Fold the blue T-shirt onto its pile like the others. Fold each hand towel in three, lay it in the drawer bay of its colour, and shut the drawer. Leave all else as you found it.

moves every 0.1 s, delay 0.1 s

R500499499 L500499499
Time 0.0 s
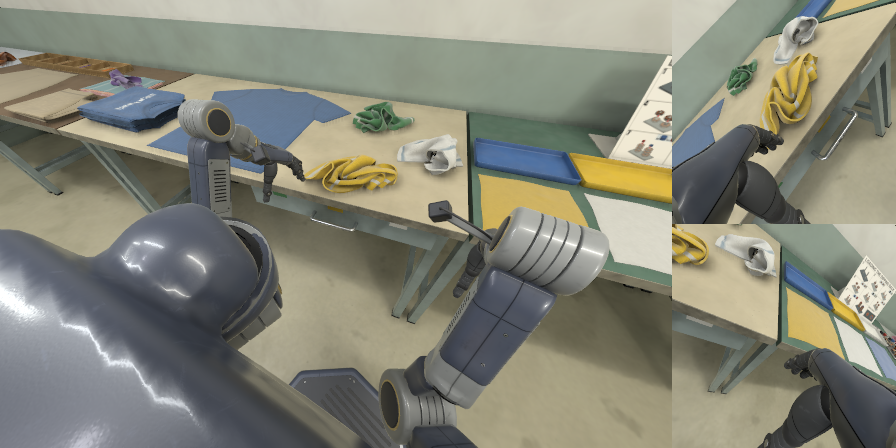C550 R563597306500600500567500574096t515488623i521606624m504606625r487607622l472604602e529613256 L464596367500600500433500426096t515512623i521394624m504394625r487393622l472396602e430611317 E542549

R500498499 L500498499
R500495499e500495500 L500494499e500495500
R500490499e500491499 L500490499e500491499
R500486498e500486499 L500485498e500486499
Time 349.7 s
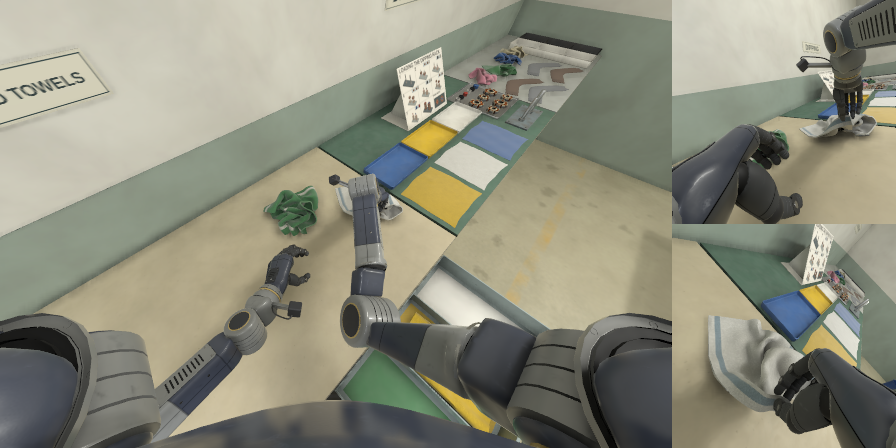C555 R526653376500600500548500588002t515540623i521557625m504556625r487552622l472554609e514617276 L477649323549574547517544412047t515484624i521422626m504422625r488422621l472420609e408616214 E500554

L510490522509501495500e539517498
L508490523509502496500e538516503
L506490525509502498500e537515509
L504491526508503499500e535514514
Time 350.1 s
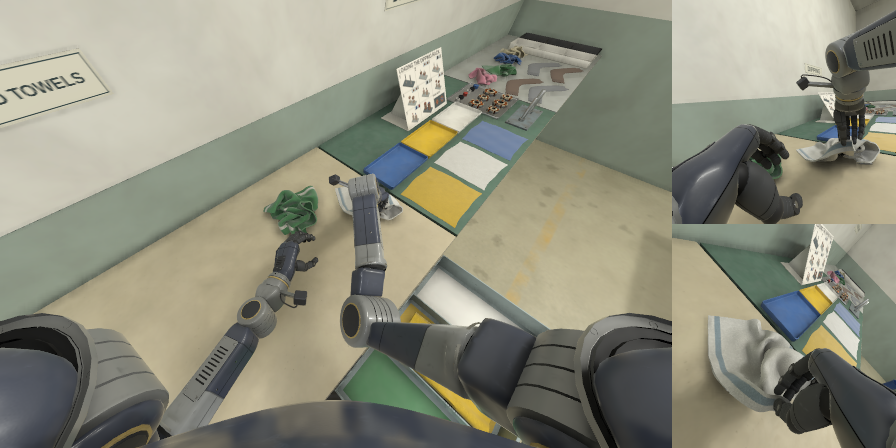C555 R526653376500600500548500588002t515540623i521557625m504556625r487552622l472554609e514617276 L481645333555563555520554419047t515484624i521422626m504422625r488422621l472420609e426624213 E500554

L500491527507503501500e532512518
L496492528506503503500e528511522
L491495528505504504500e524511525
L486497528504504505500e519509528
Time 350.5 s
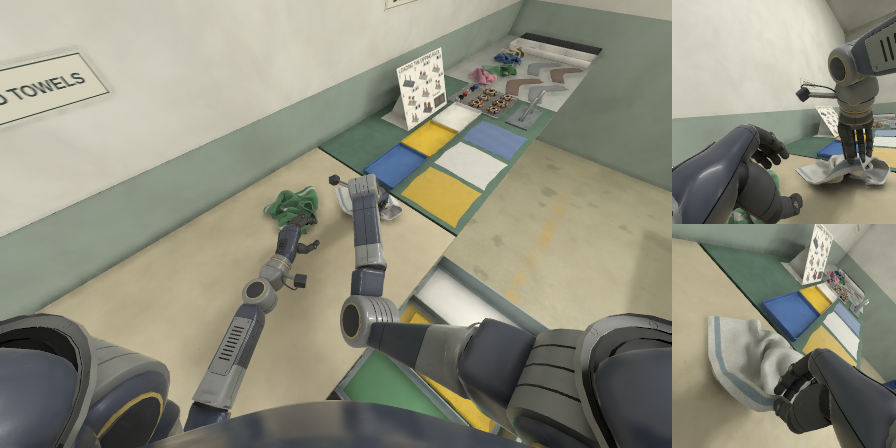C555 R526653376500600500548500588002t515540623i521557625m504556625r487552622l472554609e514617276 L481642346556558559516563424047t515484624i521422626m504422625r488422621l472420609e440629220 E500554

L481499527502504506500e514508530
L476502525500503508500e509506530
L470505523499503509500
L466504523498504510500
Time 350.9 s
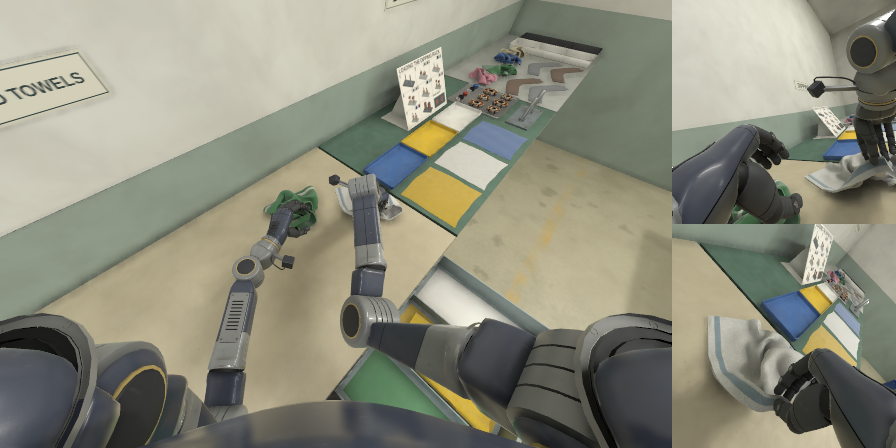C555 R526653376500600500548500588002t515540623i521557625m504556625r487552622l472554609e514617276 L473642358554561558505566425047t515484624i521422626m504422625r488422621l472420609e446633233 E500554

L468500525499507512500e490502540
L471495526500509514500e483499543
L469493523499509514500e478496541
L469492518498509514500e475493538
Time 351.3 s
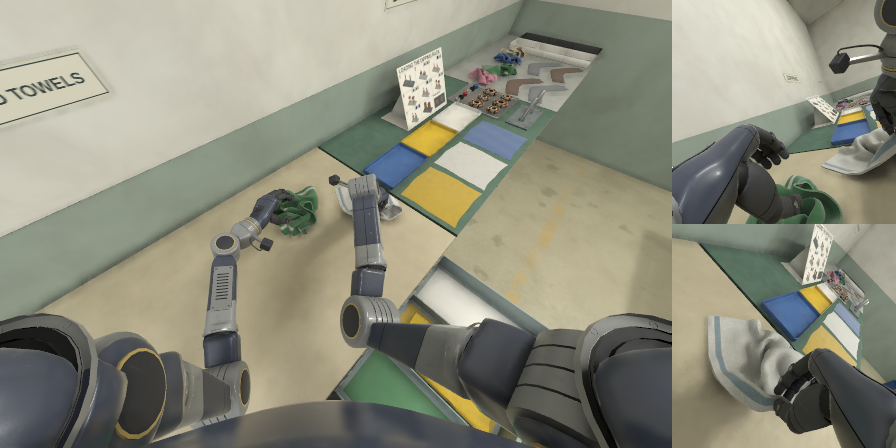C555 R526653376500600500548500588002t515540623i521557625m504556625r487552622l472554609e514617276 L458643369548571552485564425047t515484624i521422626m504422625r488422621l472420609e442633250 E500554

L464493514496509514500e473491535
L460495509495508514500e471488532
L457495505494506513500e470486526
L455495501493505513500e470484523
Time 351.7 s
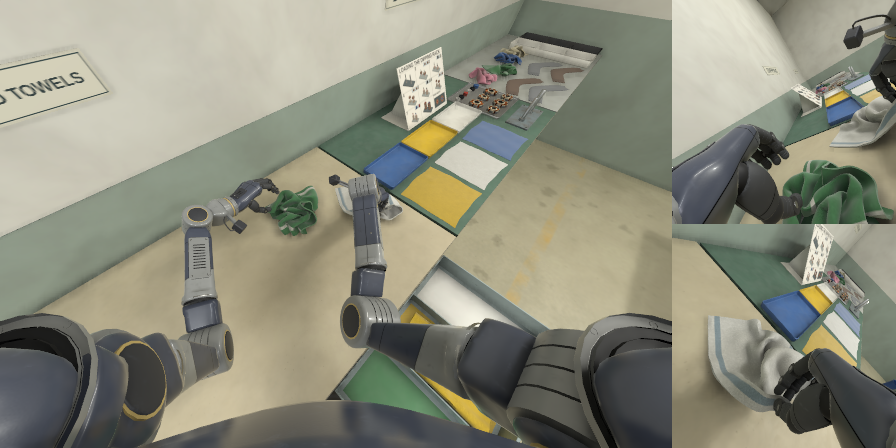C555 R526653376500600500548500588002t515540623i521557625m504556625r487552622l472554609e514617275 L442641376538583541462555425047t515484624i521422626m504422625r488422621l472420609e431629265 E500554

L454495497492505513500e471483520
L454494494491504512500e471482517
L455493491491502511500e472482513
L456492488491501510500e474482510
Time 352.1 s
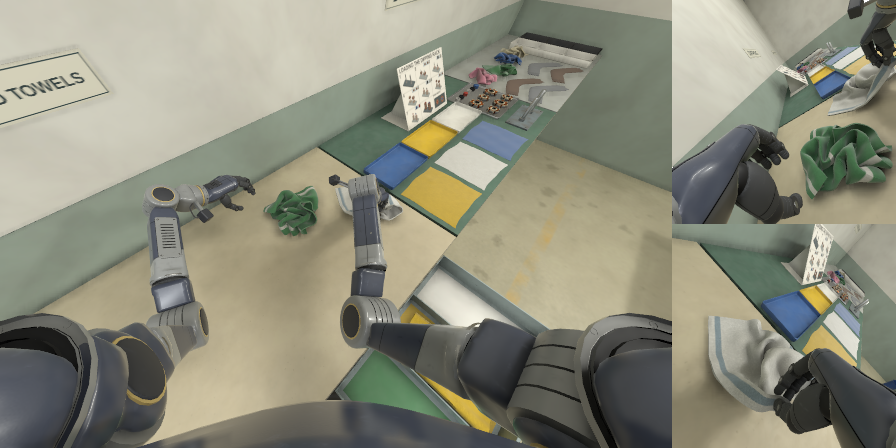C555 R526653376500600500548500588002t515540623i521557625m504556625r487552622l472554609e514617275 L421640375524593528447537423047t515484624i521422626m504422625r488422621l472420609e418622273 E500554

L459492486491501509500e476483508
L462492486491501508500
L465492486492500507500
L469491485493499506500
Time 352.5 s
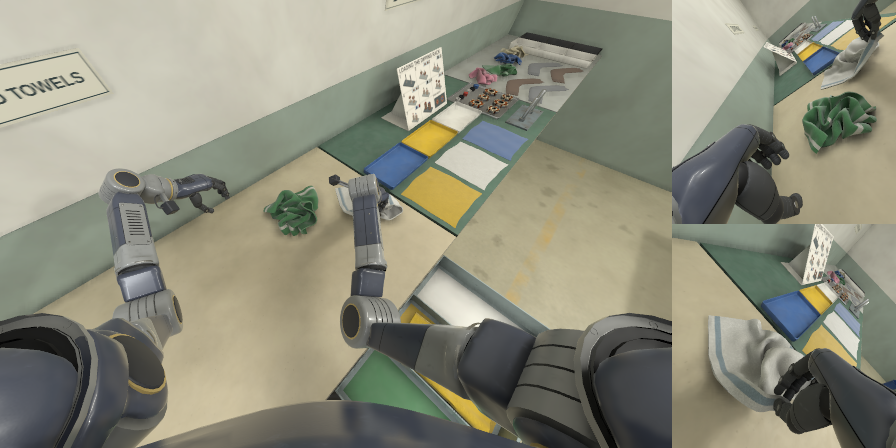C555 R526653376500600500548500588002t515540623i521557625m504556625r487552622l472554609e514617275 L401637369511598514442518420047t515484624i521422626m504422625r488422621l472420609e407615277 E500554

L473492485493499505500
L478492487494500505500
L482493489496500504500
L487495491497499503500
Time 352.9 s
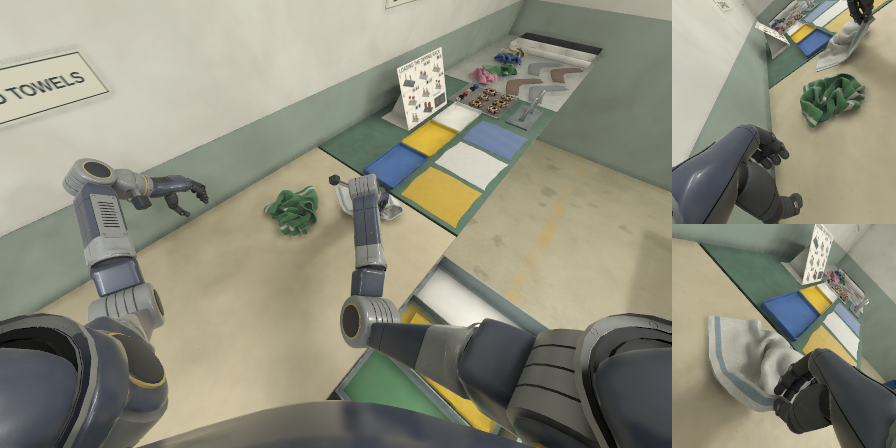C555 R526653376500600500548500588002t515540623i521557625m504556625r487552622l472554609e514617275 L388634363503600504442505419047t515484624i521422626m504422625r488422621l472420609e401610278 E500554

L492496494497499502500
L496497497
hold
L501499498
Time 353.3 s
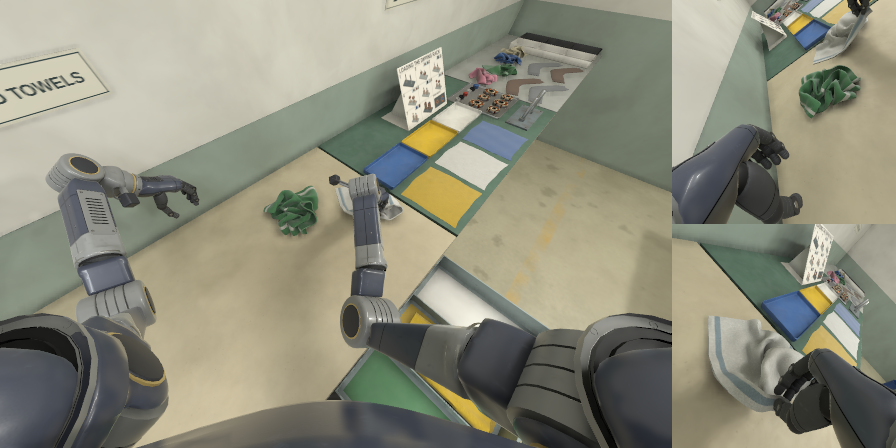C555 R526653376500600500548500588002t515540623i521557625m504556625r487552622l472554609e514617275 L384632360500600500443500418047t515484624i521422626m504422625r488422621l472420609e399608278 E500554

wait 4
L502499499
L503498498
hold
hold
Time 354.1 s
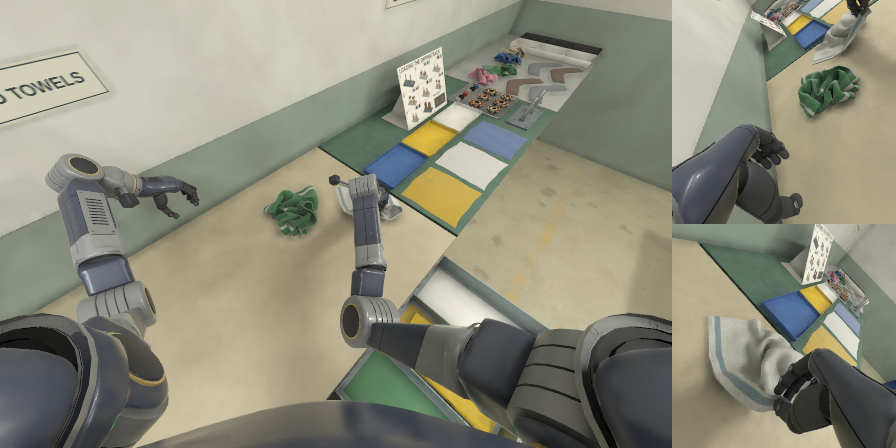C555 R526653376500600500548500588002t515540623i521557625m504556625r487552622l472554609e514617275 L384632360500600500443500418047t515484624i521422626m504422625r488422621l472420609e399608277 E500554

hold
R500499499
R498499499500499500500 B500500498
R496499499 B501499496
R495500499500499500500 L501499499 B501499495
R493500499500499500500 B501499494
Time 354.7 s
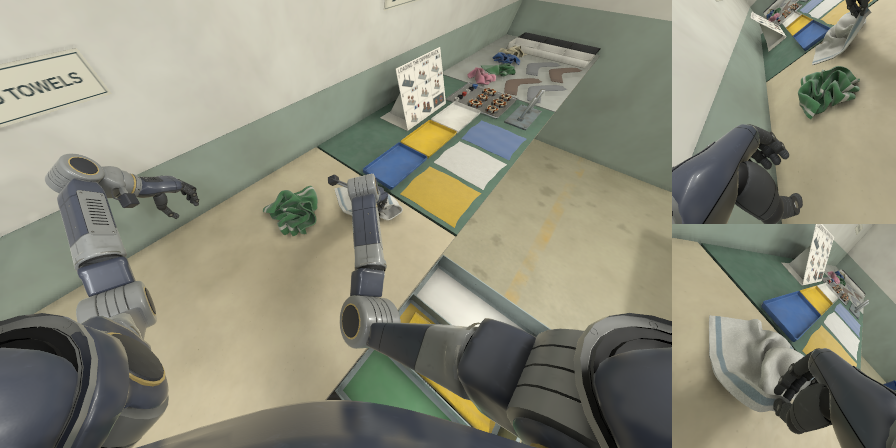C555 R525653376500600500547500588002t515540623i521557625m504556625r487552622l472554609e514617276 L384632360500600500443500418047t515484624i521422626m504422625r488422621l472420609e400608278 E500554

R491499499500498500500 B502498492
R489499498500498500500e494496500 B503498490
R487500498500498500500 B502498489
R484500498500497500500 B502498488
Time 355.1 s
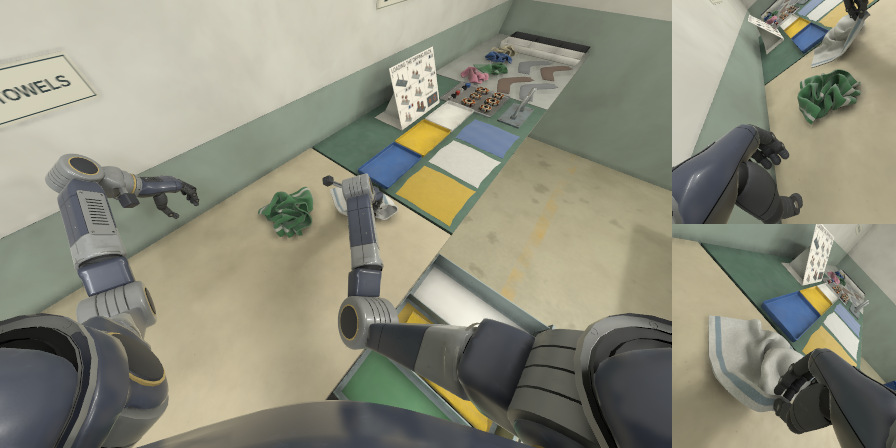C555 R521653376500600500545500589002t515540623i521557625m504556625r487552622l472554609e513616275 L384632360500600500443500418047t515484624i521422626m504422625r488422621l472420609e399608278 E500554

R483499497500497501500 B503497486
R482499497500497501500 B504497485
R481500498500497500500 B504497484
R479499497500496500500m500495498 B504497482
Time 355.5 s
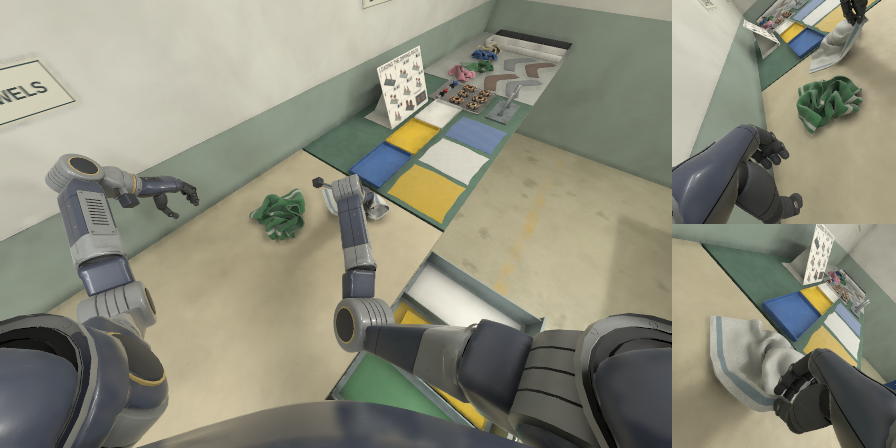C555 R513653375500600500541500591002t515540623i521557625m504556625r487552622l472554609e511615274 L384632360500600500443500418047t515484624i521422626m504422625r488422621l472420609e400608278 E500554

R477498496500496500500 B504496481
R476499495500496500500 B504496481
R476499495500496500500l500499500 B504496480
R475499495500496501500 B504496478
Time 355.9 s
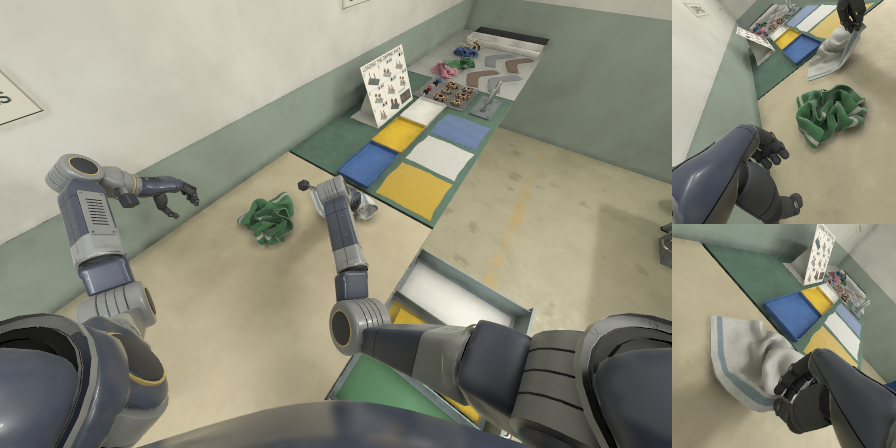C555 R502653374500600499536500593002t515540623i521557625m504556625r487552622l472554609e509614273 L384632360500600500443500418047t515484624i521422626m504422625r488422621l472420609e400608277 E500554

R473500494500496501500 B505496478
R473500493500495500500 B505496478
R473499493501495500500e491494497 B505495477
R472499492501495500500 B505495476
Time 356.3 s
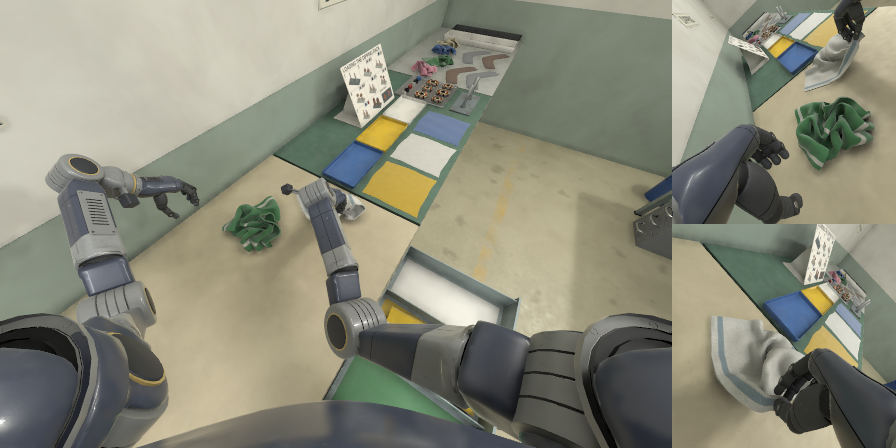C555 R490653372500600499529501596002t515540623i521557625m504556625r487552622l472553609e507613273 L384632360500600500443500418047t515484624i521422626m504422625r488422621l472420609e399608277 E500554

R472499491500495500500 B505495476
R472499490500495501500 B505496476
R472499490500495501500 B505496476
R472499490500495500500 B505495476
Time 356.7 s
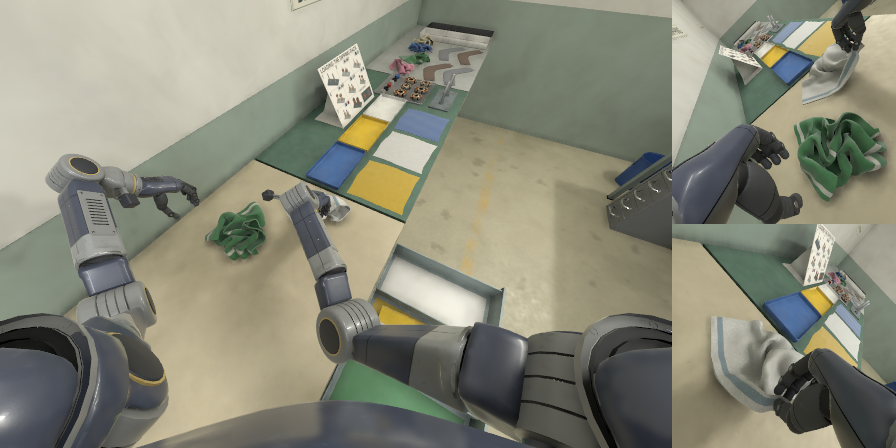C555 R477653369500600500522500598002t515540623i521557625m504556625r487552622l472553609e503611271 L384632360500600500443500418047t515484624i521422626m504422625r488422621l472420609e399608277 E500554

R473499489500495500500 B505495477
R474499489500495500500 B505496477
R475499488500496501500 B505496477
R475499488500496501500 B505495477
